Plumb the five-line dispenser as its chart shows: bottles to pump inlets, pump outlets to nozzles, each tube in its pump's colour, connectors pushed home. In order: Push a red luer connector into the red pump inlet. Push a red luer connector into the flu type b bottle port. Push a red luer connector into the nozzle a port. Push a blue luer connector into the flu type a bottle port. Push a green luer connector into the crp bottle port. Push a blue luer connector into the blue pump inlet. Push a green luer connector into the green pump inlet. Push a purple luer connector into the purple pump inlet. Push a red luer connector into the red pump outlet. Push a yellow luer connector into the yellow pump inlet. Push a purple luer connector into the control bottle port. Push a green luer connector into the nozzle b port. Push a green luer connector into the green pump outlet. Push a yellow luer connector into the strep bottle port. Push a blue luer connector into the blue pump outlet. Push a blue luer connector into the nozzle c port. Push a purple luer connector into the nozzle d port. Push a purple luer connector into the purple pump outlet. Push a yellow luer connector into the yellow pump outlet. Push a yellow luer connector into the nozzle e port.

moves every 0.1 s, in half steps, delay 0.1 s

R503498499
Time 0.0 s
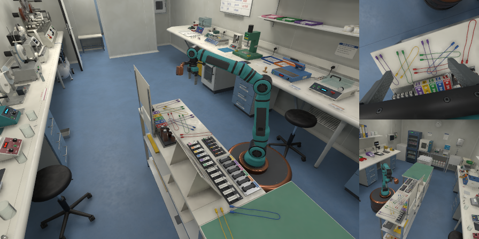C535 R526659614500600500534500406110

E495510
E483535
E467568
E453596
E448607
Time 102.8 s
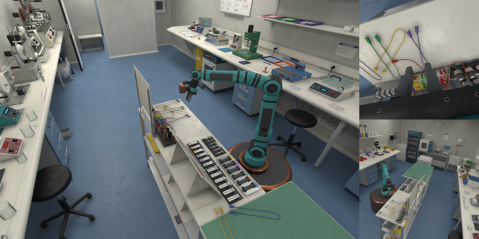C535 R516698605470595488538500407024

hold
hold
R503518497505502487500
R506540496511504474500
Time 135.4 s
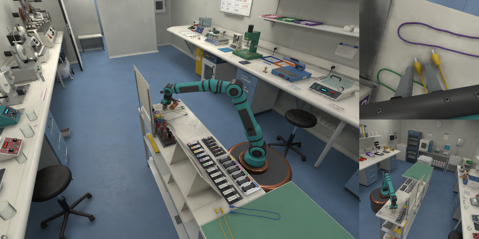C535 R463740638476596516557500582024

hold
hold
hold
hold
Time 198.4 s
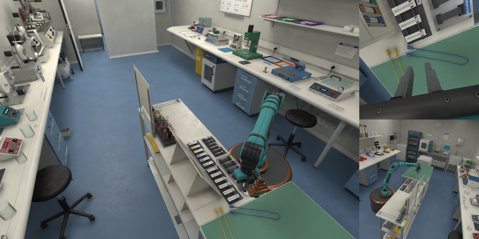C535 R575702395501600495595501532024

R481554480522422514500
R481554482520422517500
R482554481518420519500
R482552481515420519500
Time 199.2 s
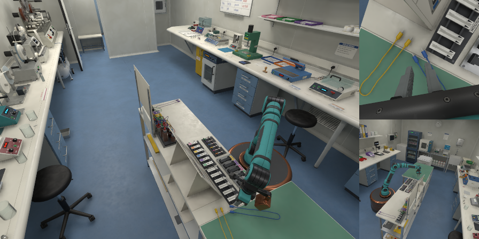C535 R569720388480598508539500592024

R494518494503470510500
hold
hold
hold
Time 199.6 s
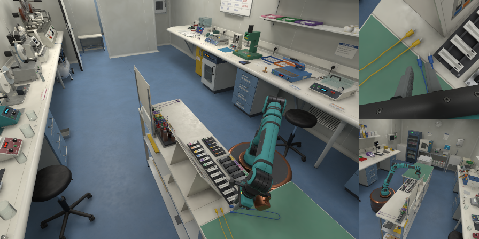C535 R568724386472596506518500598024

hold
R500520502498500500500
R500544502498498500500
R498566502
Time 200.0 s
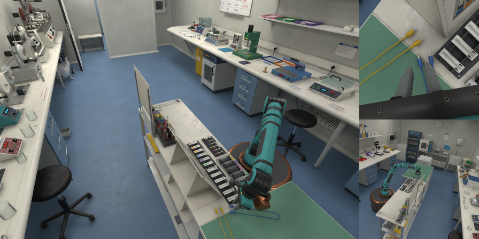C535 R568726386471596505518500598024

R498572502
R499562504500498500500
R501548504
hold
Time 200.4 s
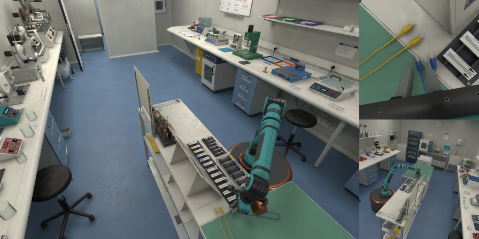C535 R567737386471596505517500599024

R502512502
hold
hold
R500498502500500500476
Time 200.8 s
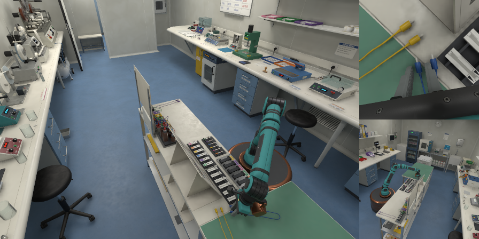C535 R567739386471596505516500599024

hold
hold
hold
hold
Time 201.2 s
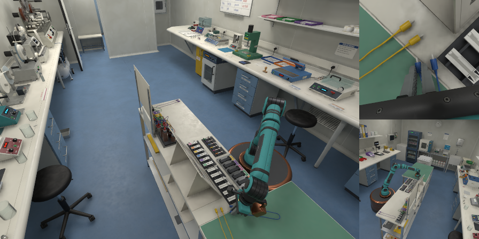C535 R567739386471596505516500599010

hold
R502478502
R502456502
R505422503499506496500
R509398505497516492500
R517382507495534483500
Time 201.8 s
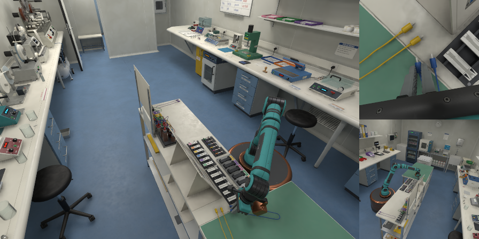C535 R567735386471596505516500599010

R526376507491550473500
R533376509488560468500
R536380510485566465500
R539382510482568466500
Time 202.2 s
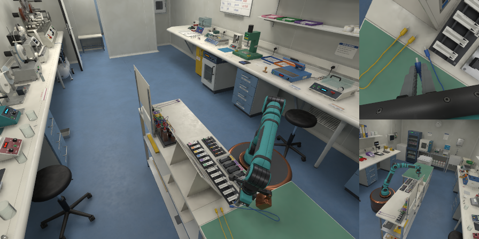C535 R570717387483598506537501593010

R537382510479570468500
R537380510475570471500
R537378509472568474500
R538376511470568477500
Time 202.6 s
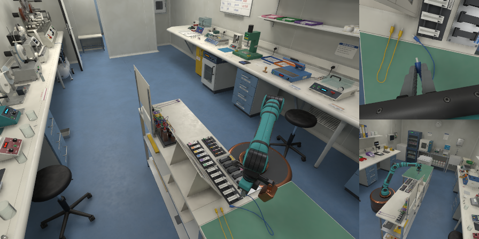C535 R576699388502600498568500573010

R538374512469568478500
R537370510466570482500
R538368511466570487500
R537366511465570490500
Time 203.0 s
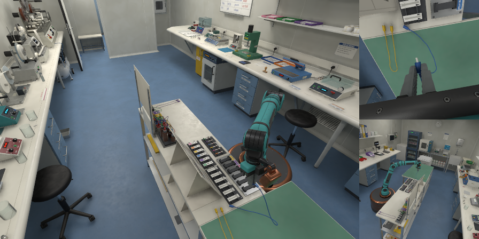C535 R581680389509598480590500543010

R536362511464570493500
R537360509464572495500
R539356510466572499500
R539354510466572502500
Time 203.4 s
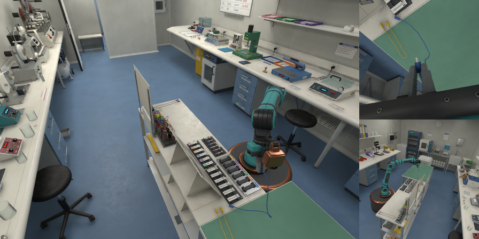C535 R587660390502592460600500506010

R538352510468570507500
R538352511469570510500
R535354510470570513500
R535358511471568514500
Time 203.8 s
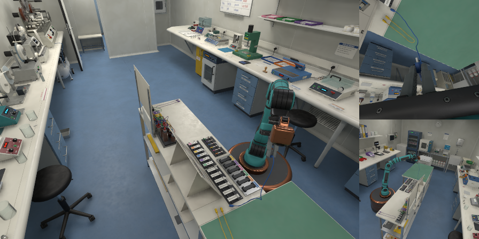C535 R593638392482584448595500468010

R534364511474564516500
R528386509478554515500
R522412507485542513500
R514444504491526507500
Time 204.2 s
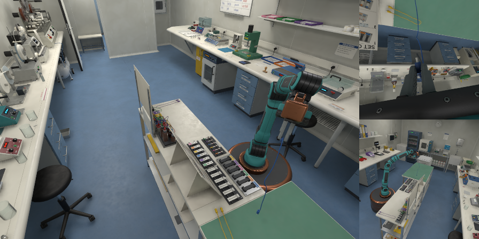C535 R598617393458574448578500438010

hold
hold
hold
hold
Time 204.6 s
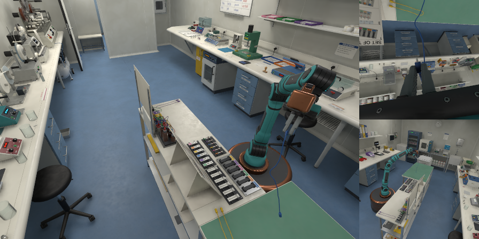C535 R599610393450571450571500429010

hold
hold
hold
hold
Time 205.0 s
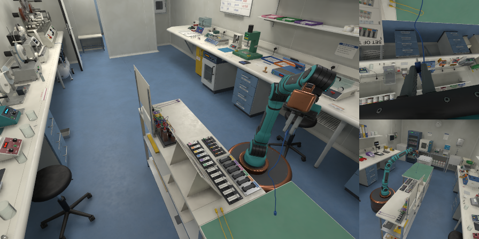C535 R599610393450571450571500429010

hold
R500498514
R497498525500502500500
R493496541
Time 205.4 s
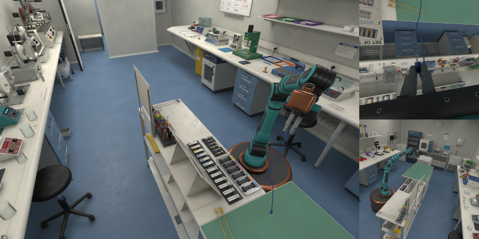C535 R599610393450571450571500429010

R489496554
R484498568500502500500
R480498584500504500500
R476496599500506500500
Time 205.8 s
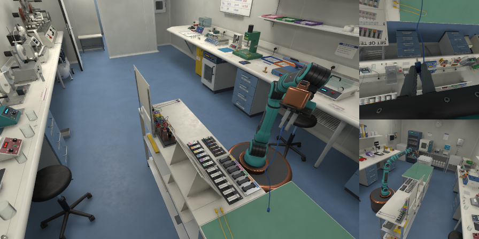C535 R597610400450571450570500429010

R469496612500506500500
R465496627500506500500
R458498641500506500500
R452498655500508500500
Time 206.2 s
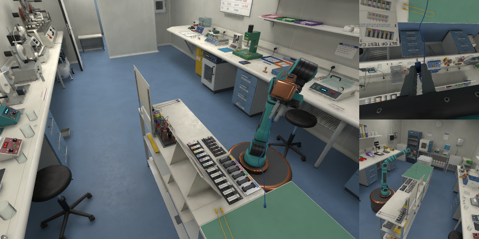C535 R593610415448571452568500427010

R445498664501508501500
R441498670501510501500
R438498674502510501500
R435498676500510500500
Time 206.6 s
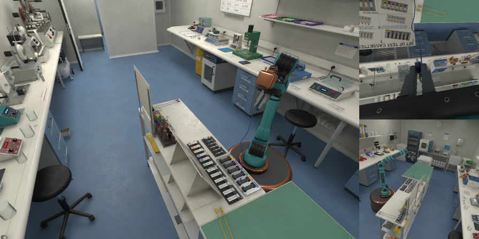C535 R585610439447571453565500424010

R435498678500510500500
R436496673502510501500
R437498665502510501500
R438498660502510501500
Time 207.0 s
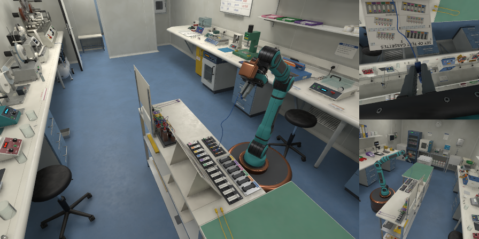C535 R574610466445571456562499421010

R438498657502510501500
R439498654502510501500
R439498651502510501500
R439498651502510501500
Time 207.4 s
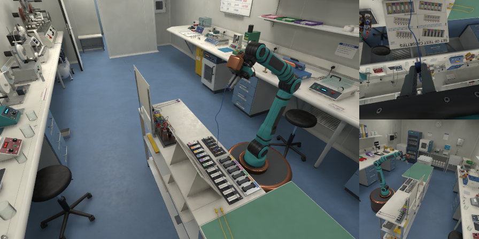C535 R565610490443570458558499419010

R438498652502510501500
R440498653502510501500
R438498656502510501500
R437498657503510499500
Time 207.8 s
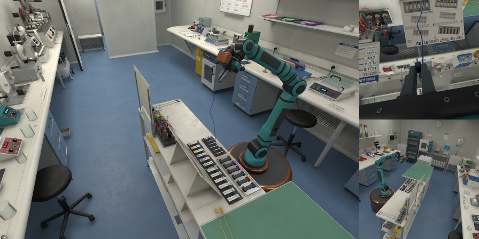C535 R555610513441570461554499416010

R434498662503510499500
R431498666503510499500
R431498671500510500500
R430498672500510500500
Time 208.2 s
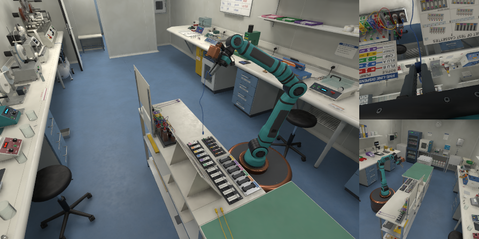C535 R545610537439571464551500414010

R433498667500510500500
R436500659502508501500
R440498647502508501500
R446498634502508501500
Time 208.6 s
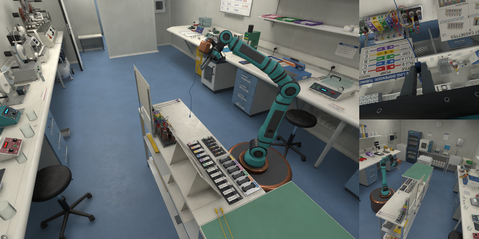C535 R534610563437571467546499411010

R451498619
R457498604500506500500
R464500587500506500500
R472500573
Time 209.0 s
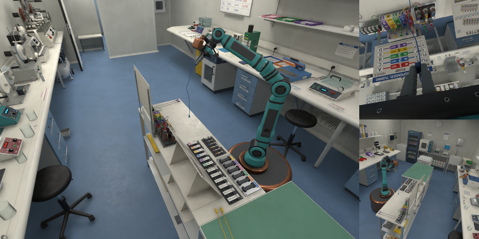C535 R526610582436571469543500410010

R479498559
R484498545
R490496531502502501500
R494498517
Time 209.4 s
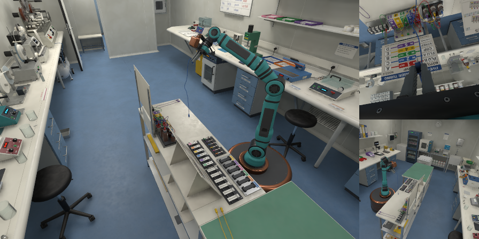C535 R522611593436571470542499409010

hold
hold
hold
hold
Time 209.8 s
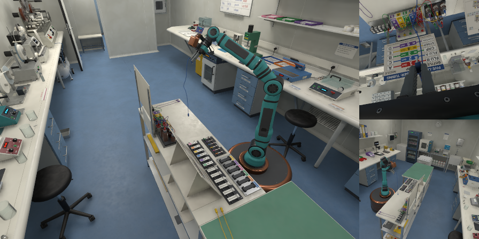C535 R521611595435571471541500409010

hold
R504496495
R505496494
hold
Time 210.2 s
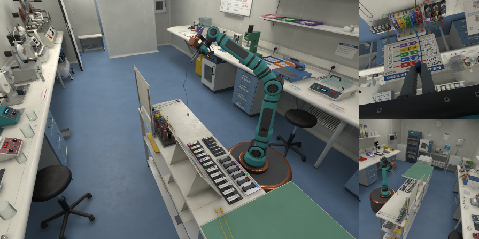C535 R521611595435571471541500409010

hold
hold
hold
hold
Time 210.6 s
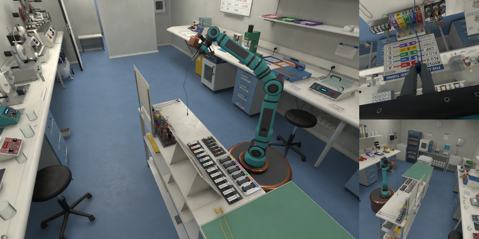C535 R521611595435571471541500409010

hold
hold
hold
R505522498
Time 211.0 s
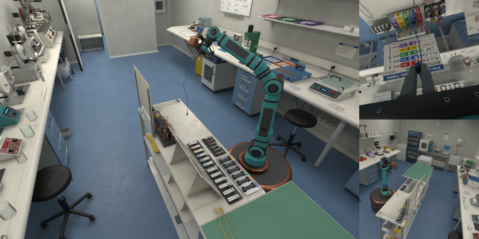C535 R521611595435571471541500409010

R503550497
R503588497
R501614498
R497632497
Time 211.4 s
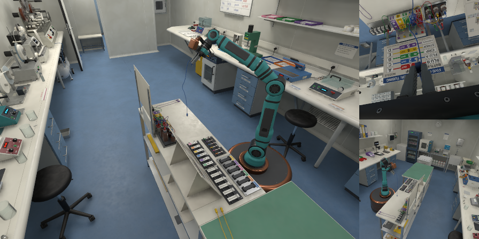C535 R521617594435571471541500409010

R492640494
R485642489
R478642486
R467640481
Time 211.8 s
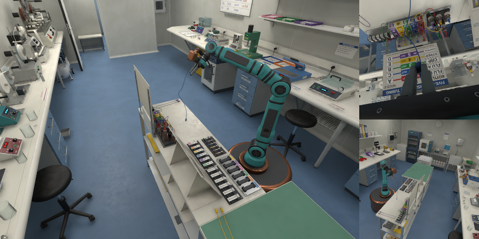C535 R519638594435570471541500409010

R455636478
R443630475501500498500
R438626472
R432624470
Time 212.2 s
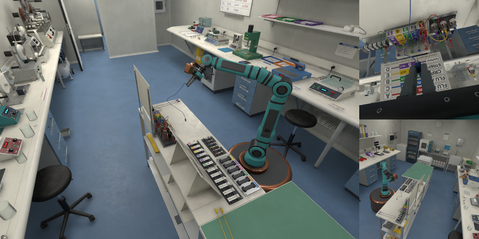C535 R513659591435571471541500409010

R430622471501500498500
R428622470502500496500
R425620471
R423620470
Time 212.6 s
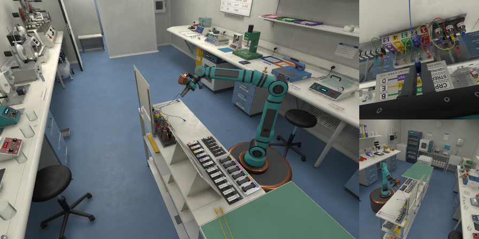C535 R502679587437572471541500409010

R422616469
R416610467497500507500
R410604462493500516500
R402590459486500531500
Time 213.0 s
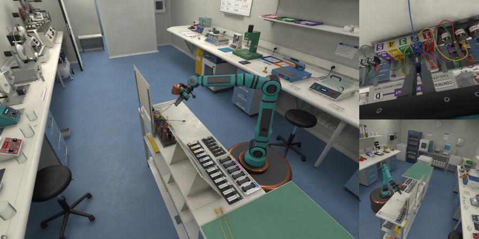C535 R489697582437572471541500409010

R398576459480500544500
R402556460477500551500
R408540465475502555500
R421526470478502552500
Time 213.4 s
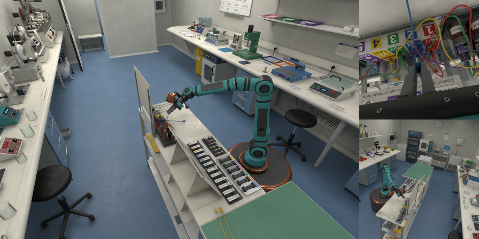C535 R473711576425557465542499409010

R436514477481502546500
R454508485486502535500
hold
hold
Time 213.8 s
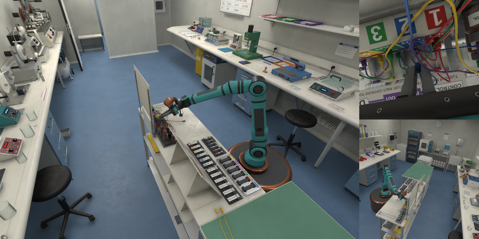C535 R462715571414533461542500409010

hold
R501494498
hold
R501496498
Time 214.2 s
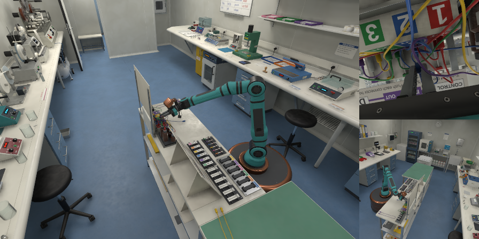C535 R460715571413528461541500409010

hold
hold
R508498506
R516502514
